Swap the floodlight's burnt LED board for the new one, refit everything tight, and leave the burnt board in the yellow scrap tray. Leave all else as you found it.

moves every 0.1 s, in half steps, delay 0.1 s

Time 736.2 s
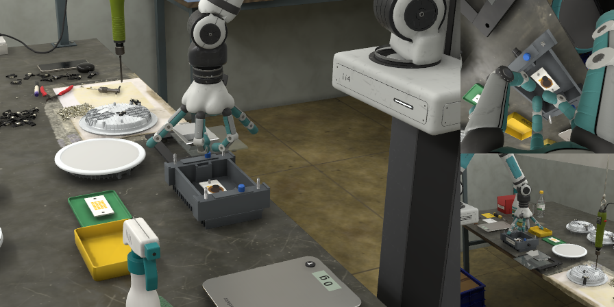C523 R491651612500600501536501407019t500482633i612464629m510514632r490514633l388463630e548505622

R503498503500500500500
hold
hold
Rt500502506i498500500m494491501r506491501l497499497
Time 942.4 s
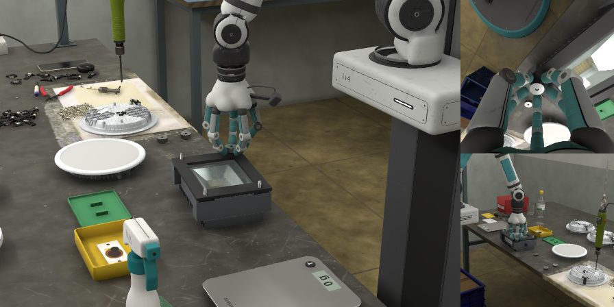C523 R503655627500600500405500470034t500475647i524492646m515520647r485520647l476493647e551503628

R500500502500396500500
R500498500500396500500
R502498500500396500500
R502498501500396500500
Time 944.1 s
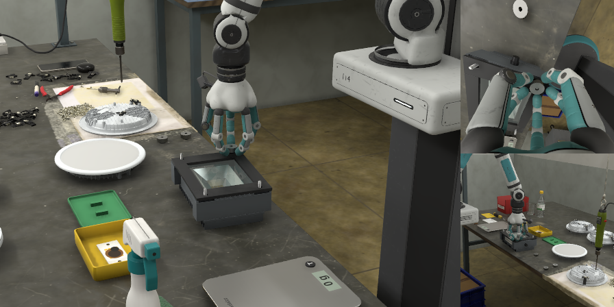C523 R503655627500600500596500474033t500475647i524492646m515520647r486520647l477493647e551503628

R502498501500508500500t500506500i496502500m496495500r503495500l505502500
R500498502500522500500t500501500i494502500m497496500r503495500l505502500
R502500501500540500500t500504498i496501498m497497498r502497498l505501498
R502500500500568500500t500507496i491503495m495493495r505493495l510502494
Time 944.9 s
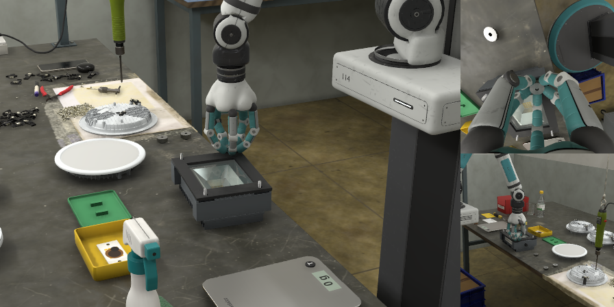C523 R503655627500600500556500417021t500481647i518494647m511514646r490515646l482495647e551503628

R502498501500602500500i488504493l514502493
R502498501500604500500
R502496501500604500500
R502498501500602500500
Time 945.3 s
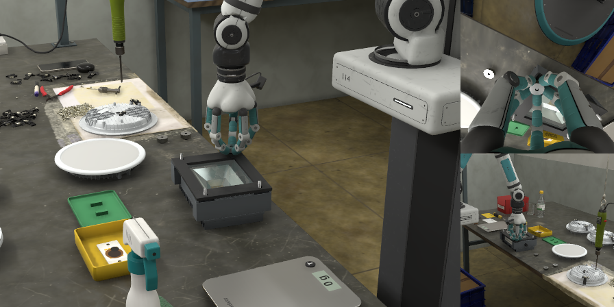C523 R503655627500600500482500402020t500482646i517494646m510515646r489515646l482495646e551503628

R502498501500602500500
R502496501500604500500
R502498501500604500500
R502498501500602500500
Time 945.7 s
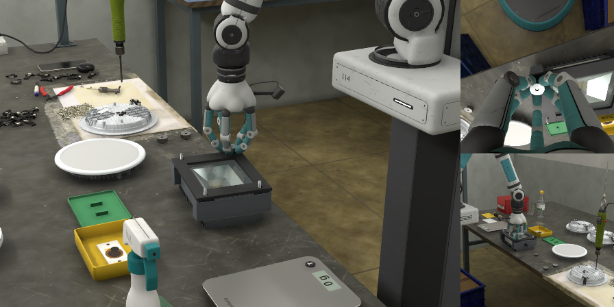C523 R503655627500600500418500443020t500482646i517494646m510515646r489515646l482495646e551503628

R502496500500602500500
R502498500500602500500
R502498501500602500500
R502496501500604500500
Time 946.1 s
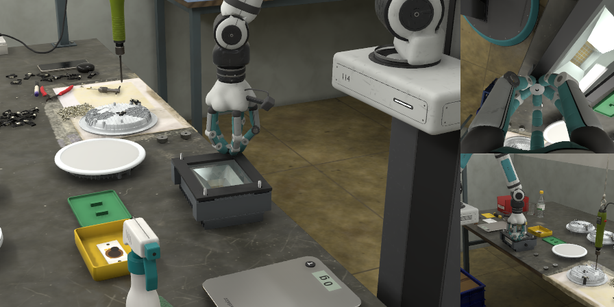C523 R503655627500600500401500517020t500482646i517494646m510515646r489515646l482495646e550503628

R502498501500604500500
R502498500500602500500i489504494m494489493l514502492
R502496500500602500500
R502498501500602502500
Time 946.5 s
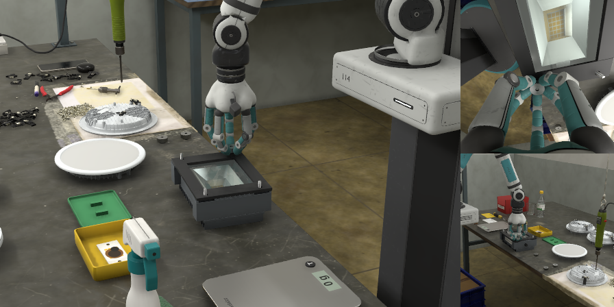C523 R503655627501600500442500581020t500482646i518494646m510515646r489515646l482495646e550503628

R502498500500604502500
R502496500500604500500
R502496500500602500500
R502498500500602500500
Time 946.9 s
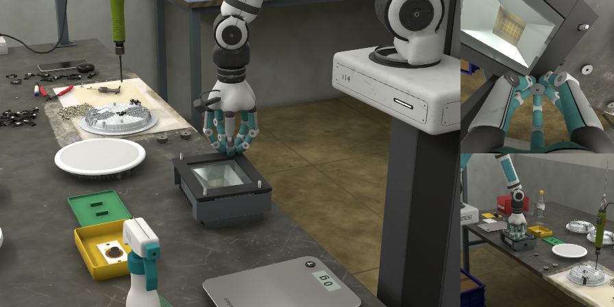C523 R503655627500600500516500599020t500482646i518494646m511515646r490515646l483495646e550503628

R502498500500602502500
R502496501500602502500
R502496501500572500500i488505494m493490494r504489494l513502493
R502498500500530500500
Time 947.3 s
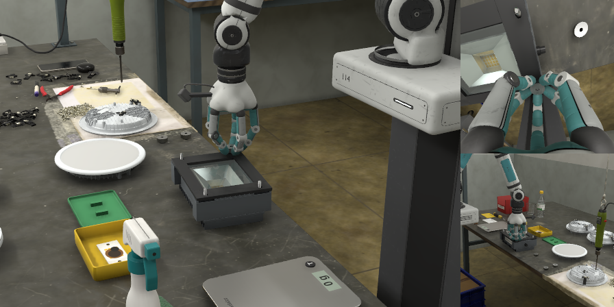C523 R503655627500600500575500567020t500482646i518494646m511514646r490515646l483495646e551503628

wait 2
Rt500508496i489504494m494491495r504491495l512502494
Rt500504498i495502498m497496498r502496498l505501498
Rt500499500i501500500m500500499r500501500l499500500
Rm500501500
Rt500499500r499500500
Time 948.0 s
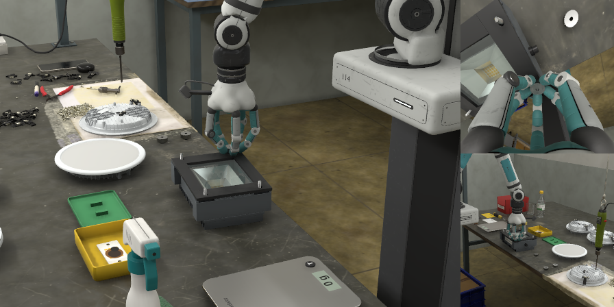C523 R503655627500600500588500548021t500481647i519494647m511515646r490515646l482495646e551503628

Ri500500499m500501500r499500500l499499500
R500498502t500498500i501499500m501501500r498501500l498499500
Rt500495500i504499500m503504500r497503500l496498500
Rt500496500i504499500m502503500l497499500
Ri503499500r498503500l497499500
hold
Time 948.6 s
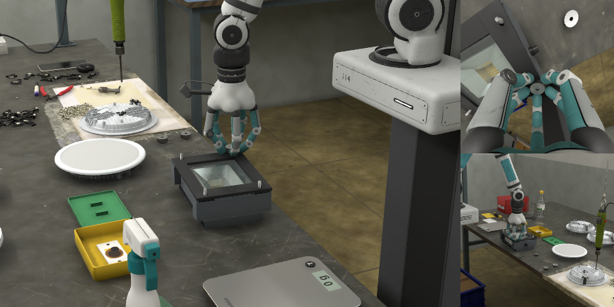C523 R503655627500600500588500548031t500476647i523493647m514519646r487518646l478493646e551503628

R502484501
R502466501
R495464505500478500500
R485474514500446500500m500501501r499501501
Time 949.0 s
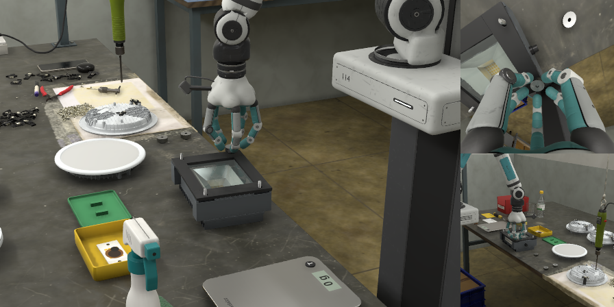C523 R503653627500600500588500548033t500475647i524492647m514519646r486519646l477493646e554501628

R474484521500424500500
R467490526500412498500m500501500
R463494527500408498500
R464496529500406500500
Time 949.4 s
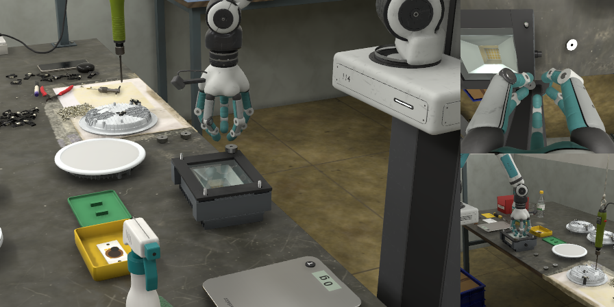C523 R498648631500600500552500586034t500475647i524492647m514520647r485520647l477493646e554501630

R466498529498406500500
R466498529500404500500
R463500527500402500500
R461504528500402500500
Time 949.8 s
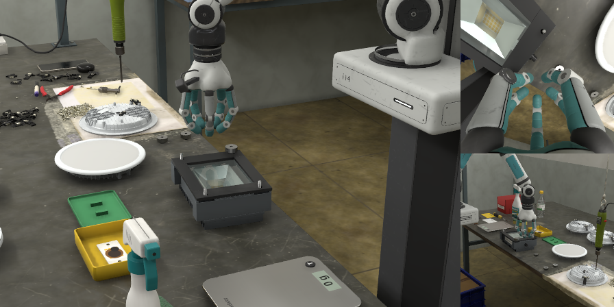C523 R489648637501600500483500598034t500475647i524492647m514520646r485520647l477493646e550503633

R464512529500402500500
R469518526500402502500
R473526523499402502500
R478534518500400500500
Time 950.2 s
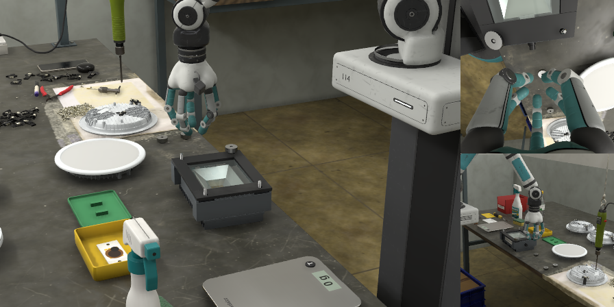C523 R481650643500600500421500561034t500475647i524492647m514521646r485520647l477493646e543507635

R485540514500400500500
R492540508500406500500
R497536505500422502500
R499524502500444502500
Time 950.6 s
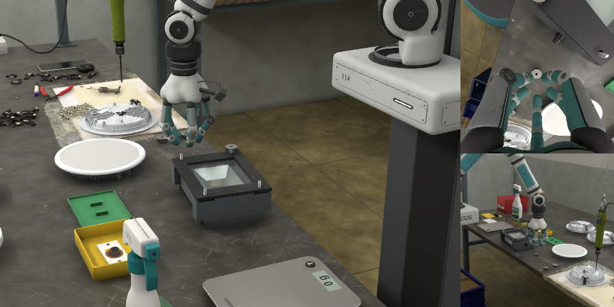C523 R477659646501600500400501491034t500475647i524492647m514521646r485520647l477493646e536513638

R500510500500474500500
R502500500500494500500
hold
hold
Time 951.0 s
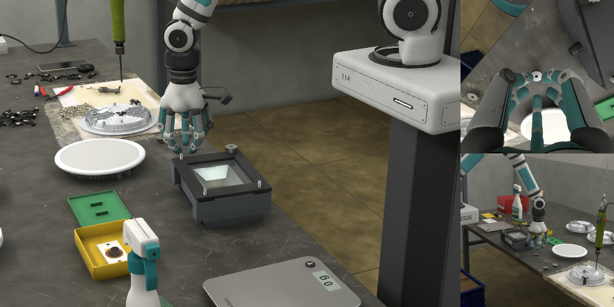C523 R477662646501600500406500466034t500475647i524492647m514521646r485520647l477493646e533515638

hold
hold
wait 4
R504518501
R507538502
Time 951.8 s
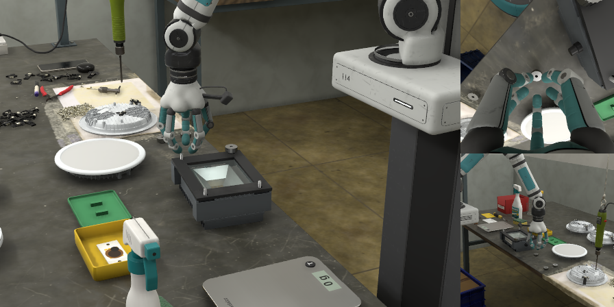C523 R477662646500600500406500467034t500475647i524492647m514521646r485520647l477493646e533515638

R505542503
R502536501
R502528500
R502520500
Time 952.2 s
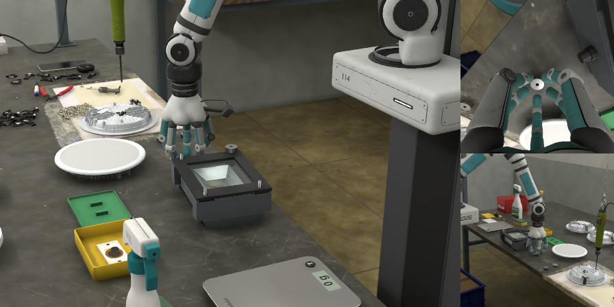C523 R477671647500600500406500467034t500475647i524492647m514521646r485520647l477493646e528520639

R502510500
hold
hold
Rt500502500i498500500m499499500r501498500l501500500
Rt500505500i495501500m498496500r503496500l504501500
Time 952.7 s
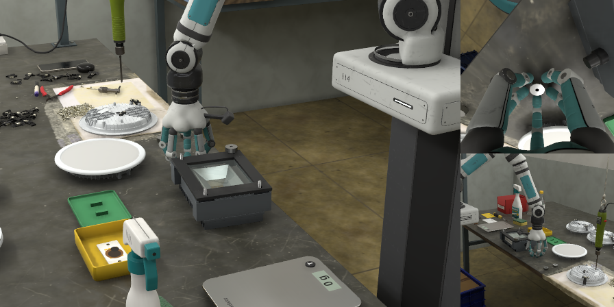C523 R478674647500600500406500467034t500475647i524492647m514521646r485520647l477493646e527522639

Rt500505500r504496500
Rt500505500i495502500m497496500r504495500l504501501
Rt500505500i495502500m497496500r504495500l504501501
Rt500501500i495502500m497496500l505502500
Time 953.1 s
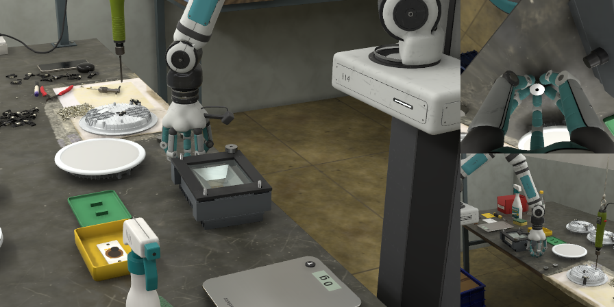C523 R477674647500600500406500467025t500480647i520493647m512517647r488517647l480493647e527522639

Rt500504497i496502497m498496497r504495496l504502497
Rt500507495i491503494m495492494r507491493l509503494
Rt500511494i487504492m492490492r509488491l513504492
Rt500507497i491503495m495494496r505491495l508503496
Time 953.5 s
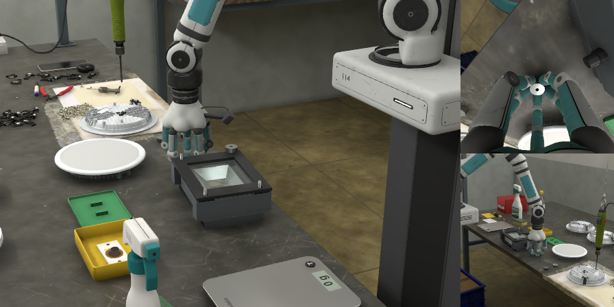C523 R478674647500600500406500467021t500482646i518494646m511515646r489515647l482494646e527522639

R502498501t500506497i492503496l507503496
hold
hold
R502486500
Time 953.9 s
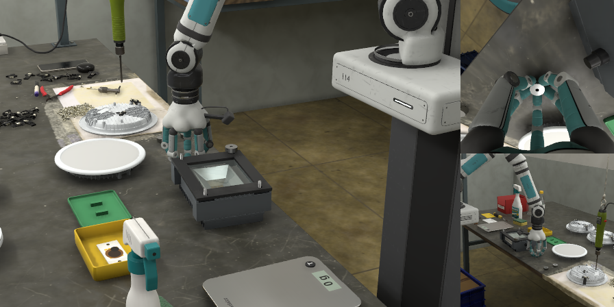C523 R478674647500600500406500467021t500482646i517494646m511515646r489515647l482494646e527522639

R502472500
R502460500
R502452500500492500500
R502430493500456500500
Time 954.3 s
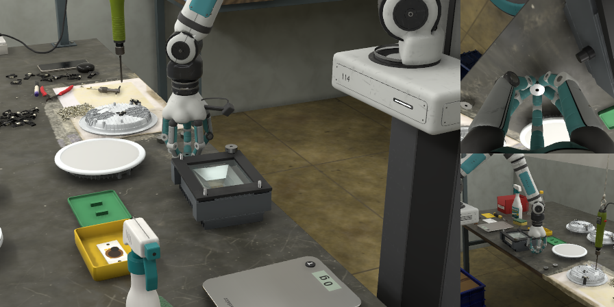C523 R478667647500600500406500466021t500482646i517494646m511515646r489515647l482494646e530519639

R504414483500420500500
R508420465500408500500t500507497i492504495m496493496r506491494
R512436446500408500500t500508496i490504494m495492495r507490493l509504495
R515460424500404500500t500509496i489504494m494491495r508488493l510504495
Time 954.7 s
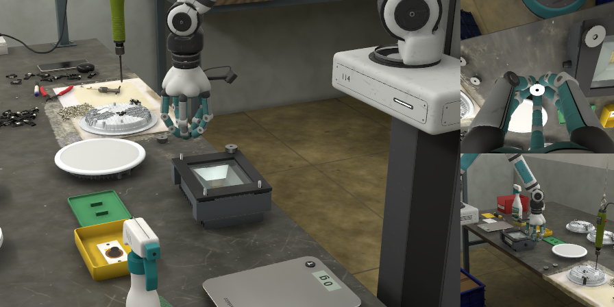C523 R479651641500600500440500420021t500482646i517494646m511515646r489515646l482494646e540509635

R518480411500398498500t500509495i488504494m494490494r508488492l511504494
R518490405500396498500
R520494403500396500500
R519494401498396500500
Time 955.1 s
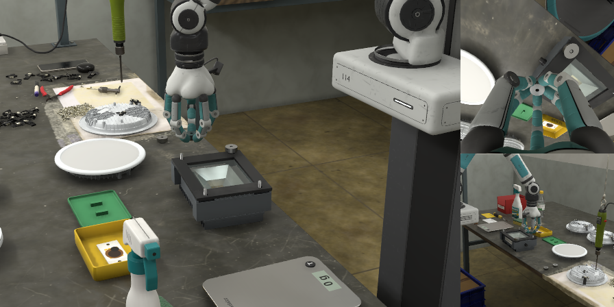C523 R482647621500600501512501401020t500482646i517494646m511515646r489515646l483494646e546505627

R519494401498394500500
R520494403498394500500
R520494405500398498500
R518496411500406498500
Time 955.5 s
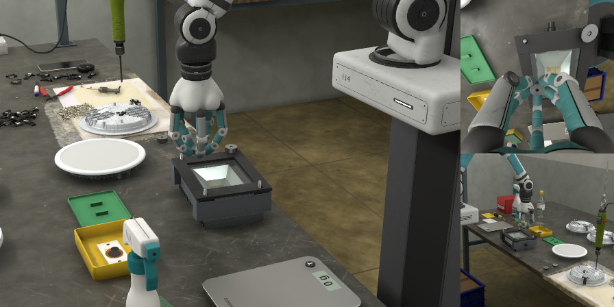C523 R486646599500600501580501440020t500482646i517494646m511515646r489515646l483494646e549505618

R515496418498414500500
R513496433498426500500
R512496446498438500500
R509496459498454499500i489505493
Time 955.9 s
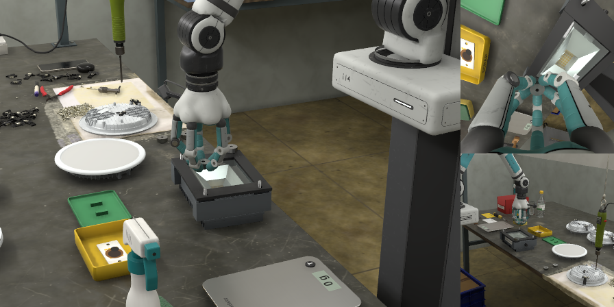C523 R489645584500600501600500492020t500482646i517494646m511515646r489515646l483494646e550505611

R507496469498466499500
R503498485498482500500t500508497i491505495m495492496r506489494l508504496
R501498498t500506497i493504496m496494496r504491495l506503496
hold
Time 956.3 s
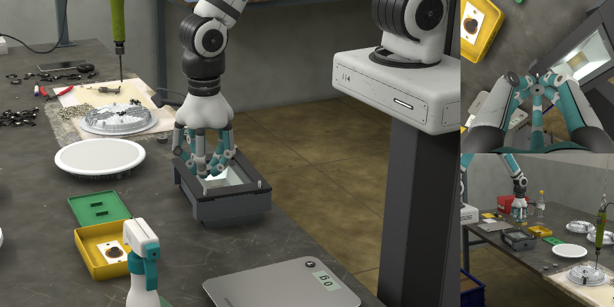C523 R490645576500600500598500519021t500482646i517494646m511515646r489515646l482494646e550506608

Rr505491495l507503497
Rm496493497
hold
hold
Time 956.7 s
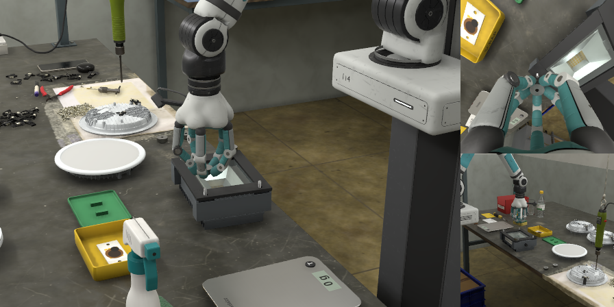C523 R490645576500600500598500519021t500482646i517495646m511515646r489515646l482494646e550506608

hold
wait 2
R500502502
R500506502
R499506504
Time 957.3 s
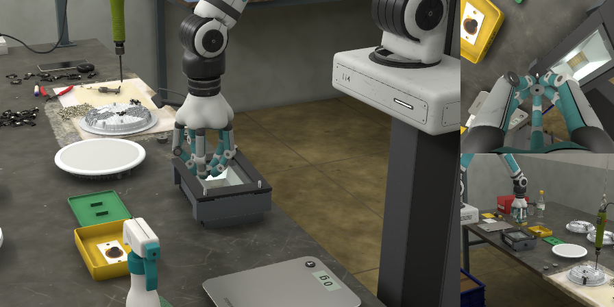C523 R490646576500600500598500519021t500482646i517495646m511515646r489515646l482494646e550506608

R499506504
R499508504i492502496m496493496r506491495l507504496
R500508502
R500508502
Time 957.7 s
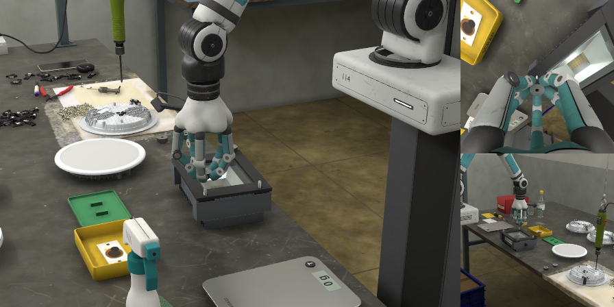C523 R490648577500600500598500518021t500482646i517494646m511515646r489515646l482494646e549507607

R500508502
R500508502
R500508502
R500508502
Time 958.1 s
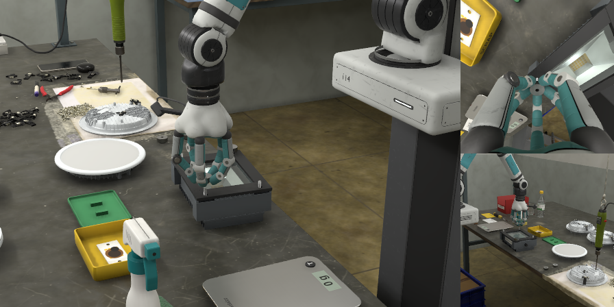C523 R490650577500600500598500518021t500482646i517494646m511515646r489515646l482494646e548508607

R500508502
R500508502
R500508502i493504497
R500508502
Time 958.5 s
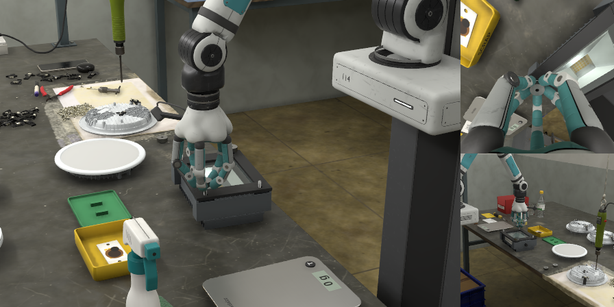C523 R490652577500600500598500518021t500482646i517494646m511515646r489515646l482494646e546509606

R503510503
R503510503
R500508502
R500504502
